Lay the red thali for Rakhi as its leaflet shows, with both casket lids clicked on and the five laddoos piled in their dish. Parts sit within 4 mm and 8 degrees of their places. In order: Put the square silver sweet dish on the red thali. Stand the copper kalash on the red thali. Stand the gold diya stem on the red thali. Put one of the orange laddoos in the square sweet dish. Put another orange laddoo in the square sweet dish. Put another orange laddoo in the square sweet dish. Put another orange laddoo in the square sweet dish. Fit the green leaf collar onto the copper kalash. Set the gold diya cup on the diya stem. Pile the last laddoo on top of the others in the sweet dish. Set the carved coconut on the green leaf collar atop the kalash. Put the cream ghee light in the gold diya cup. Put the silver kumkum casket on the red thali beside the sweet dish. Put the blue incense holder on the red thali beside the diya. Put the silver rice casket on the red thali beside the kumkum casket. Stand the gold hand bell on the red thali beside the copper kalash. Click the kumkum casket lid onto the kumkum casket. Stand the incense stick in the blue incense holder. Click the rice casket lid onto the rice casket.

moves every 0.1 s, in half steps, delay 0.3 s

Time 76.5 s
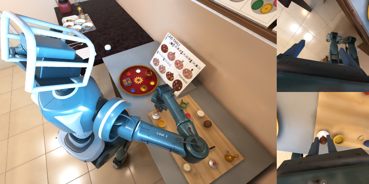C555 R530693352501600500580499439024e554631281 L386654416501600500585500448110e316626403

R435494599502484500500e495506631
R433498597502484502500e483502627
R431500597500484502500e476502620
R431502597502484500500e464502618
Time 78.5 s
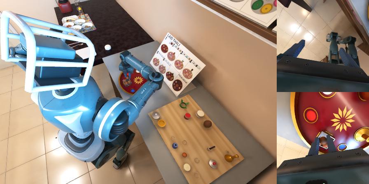C555 R477701424501600501595499468024e523639363 L386654416501600500585500448110e316626403

R500522500
R500512500
hold
hold
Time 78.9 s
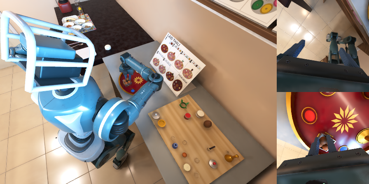C555 R477706423501600501595500469024e522642363 L386654416501600500585500448110e316626403

hold
R500500500500500500540
R500500500500500500540
R500500500500500500540
R500500500500500500533
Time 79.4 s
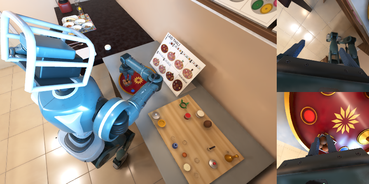C555 R477706423501600501595500469025e522642363 L386654416501600500585500448110e316626403

hold
hold
hold
hold
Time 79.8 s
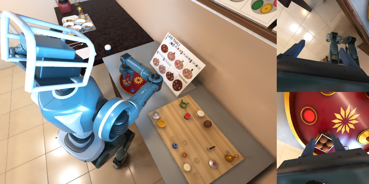C555 R477706423501600501595500469066e522642363 L386654416501600500585500448110e316626403

R502488498
R505470497
R522454487
R551452471500502500500
R579460455
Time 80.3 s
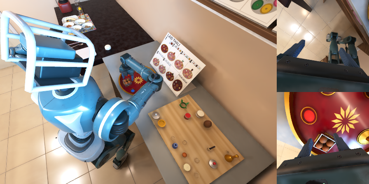C555 R477705423501600501595499469067e523641363 L386654416501600500585500448110e316626403

R593472445498504502500e573480432
R598482440498506502500e572482422
R600490440500506500500e565490419
R600494440500506500500e557496415
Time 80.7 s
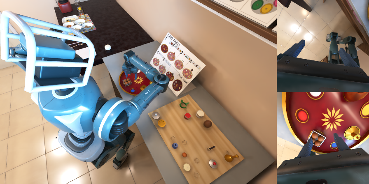C555 R492695415501600501594500467067e535637353 L386654416501600500585500448110e316626403

R600494440498508500500e549494416
R600492440498508500500e543490413
R600488442498508500500e537486413
R600486442500508500500
